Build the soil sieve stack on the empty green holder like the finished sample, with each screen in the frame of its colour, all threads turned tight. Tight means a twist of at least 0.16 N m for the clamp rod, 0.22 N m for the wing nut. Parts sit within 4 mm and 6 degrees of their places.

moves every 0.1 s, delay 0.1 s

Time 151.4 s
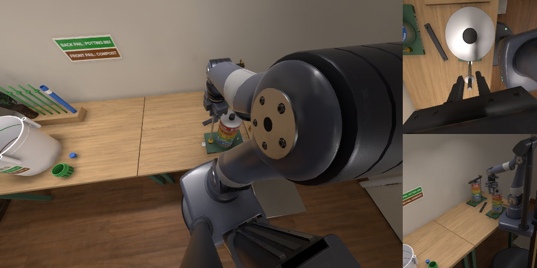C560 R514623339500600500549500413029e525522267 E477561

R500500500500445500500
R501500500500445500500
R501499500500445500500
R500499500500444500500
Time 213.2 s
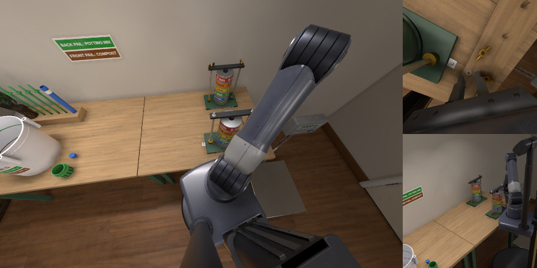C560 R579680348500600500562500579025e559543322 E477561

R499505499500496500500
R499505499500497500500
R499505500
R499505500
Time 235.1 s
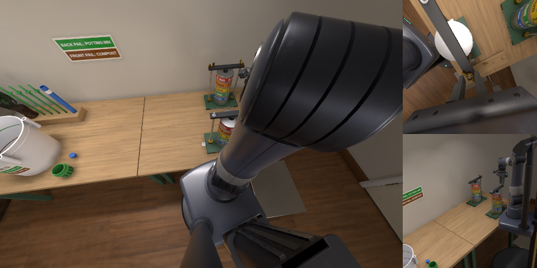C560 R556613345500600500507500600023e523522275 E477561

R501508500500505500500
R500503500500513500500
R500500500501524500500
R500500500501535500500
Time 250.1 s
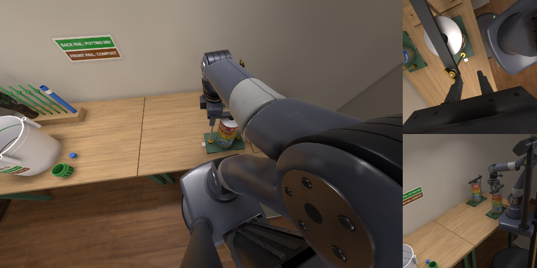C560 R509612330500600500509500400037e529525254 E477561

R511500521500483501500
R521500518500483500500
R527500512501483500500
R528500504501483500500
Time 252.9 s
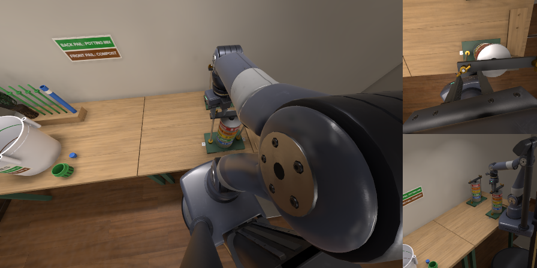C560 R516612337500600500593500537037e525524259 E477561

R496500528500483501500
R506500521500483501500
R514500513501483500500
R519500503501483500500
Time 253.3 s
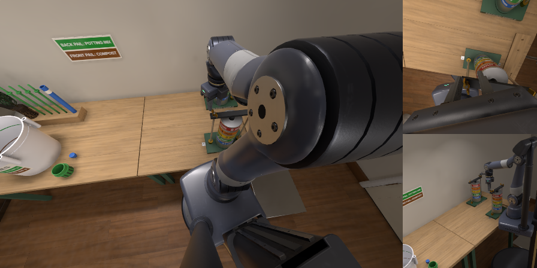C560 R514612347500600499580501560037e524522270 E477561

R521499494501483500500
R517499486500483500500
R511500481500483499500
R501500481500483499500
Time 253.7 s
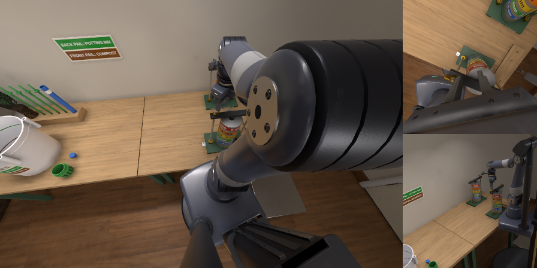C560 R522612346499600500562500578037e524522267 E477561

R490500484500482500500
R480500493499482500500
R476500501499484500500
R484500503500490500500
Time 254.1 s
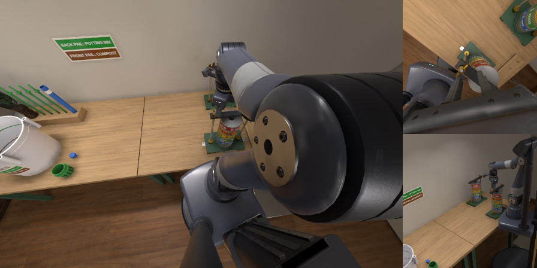C560 R518612340500600500539500592037e524523262 E477561

R493500502
hold
hold
hold
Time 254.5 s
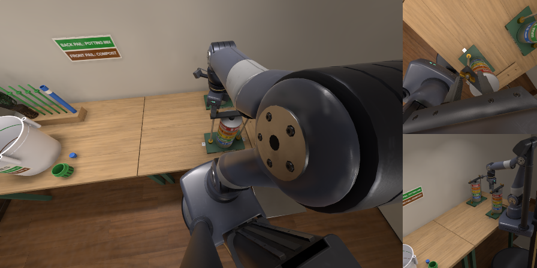C560 R514612341500600500531500595037e525523263 E477561

R499499498500501500486
R499501495
R499506496
R500511499
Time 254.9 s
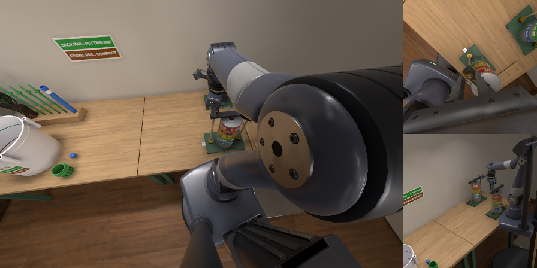C560 R514613339500600500531500595023e526523262 E477561

R500508500500505501500
R500503500500513501500
R501500500500524500500
R501500500500535500500
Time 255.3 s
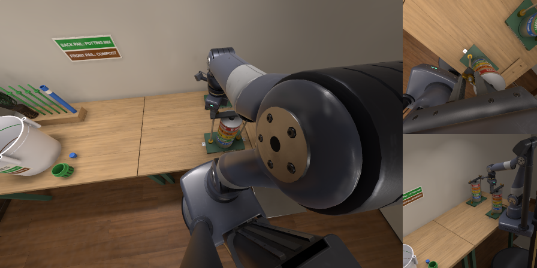C560 R514616339500600500544500590023e525523263 E477561

R500500500500544500500
R500500500500550500500
R500500500499549500500
R500500500500545501500
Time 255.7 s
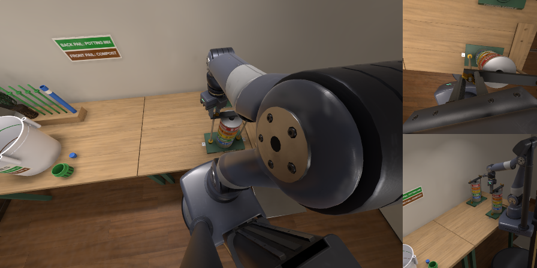C560 R514616339500600500591500542023e526523263 E477561

R500500500500538501500
R501499500500530500500
R500500500500524500500
R500500500500521500500
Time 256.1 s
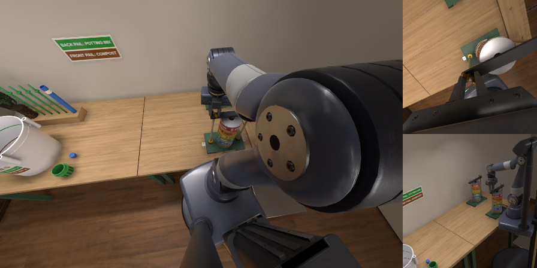C560 R514616339500600500599500490023e525523263 E477561

R500500500500520500500
R500500500500519500500
R500500500500519501500
R500500500500520501500
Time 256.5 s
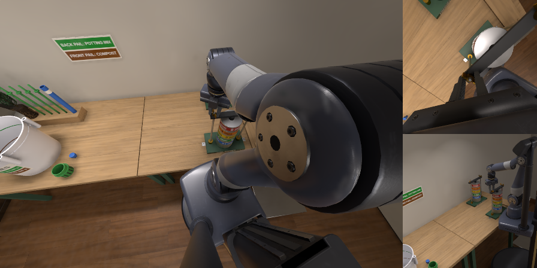C560 R514616339500600500592500461023e525523263 E477561

R500500500500520500500
R500500499500520500500
R500500499500519500500
R500500500500519500500
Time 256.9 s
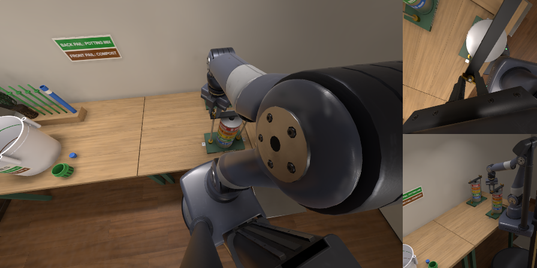C560 R514616339500600500576500435024e525523263 E477561

R500500500499515500500
R500500500499510500500
R500500500500500500500
hold
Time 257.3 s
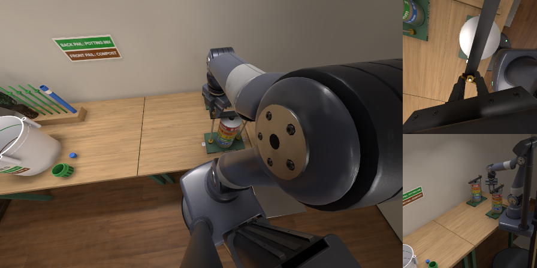C560 R514616339500600500564500423025e525523263 E477561

hold
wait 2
R500500500500500500508
hold
hold
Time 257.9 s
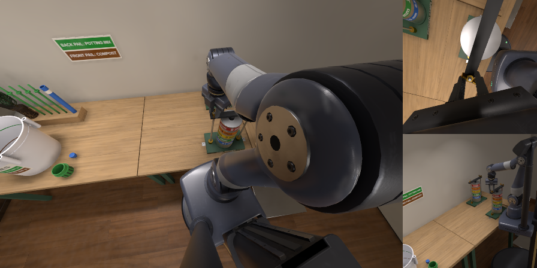C560 R514616339500600500566500425029e525523263 E477561

hold
hold
R501491501
R501480501500500500528
R496468499
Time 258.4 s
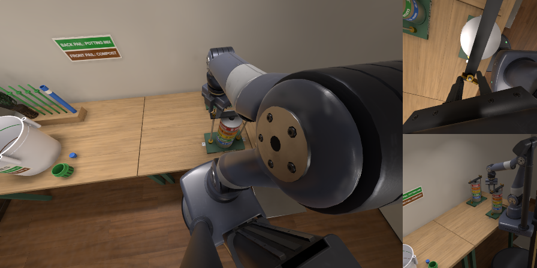C560 R514614339500600500566500425032e526523262 E477561

R490458499
R483459498
R476468497
R477478497
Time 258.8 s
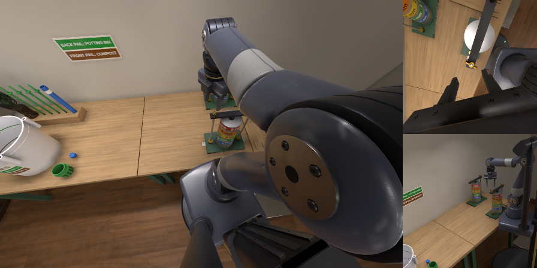C560 R510598339501600500566500425060e528524258 E477561

R483486498
R490493499
R496497500
hold
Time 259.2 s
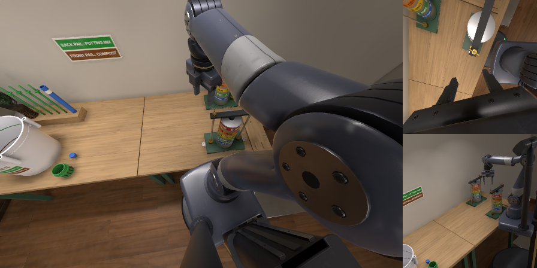C560 R502591338501600500566500425060e530524259 E477561

hold
hold
hold
hold
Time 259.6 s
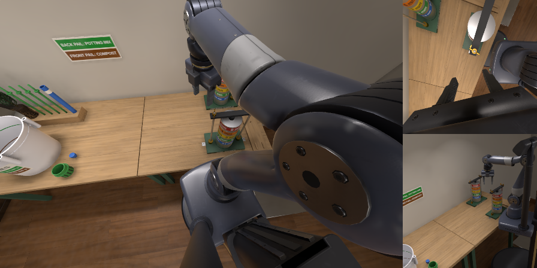C560 R501591338501600500566500425060e530524259 E477561

hold
hold
hold
hold
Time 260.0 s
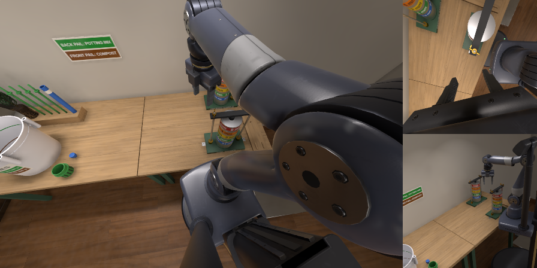C560 R501591338501600500566500425060e530524259 E477561

done
